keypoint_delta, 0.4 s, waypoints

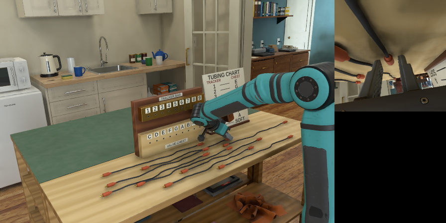R 267 549 1302, 61 67 42, -57 0 82, 26. Base. Camera 568, -1 30 95, 100 4 0

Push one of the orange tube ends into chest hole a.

R500502500485499522514499479 B500500500
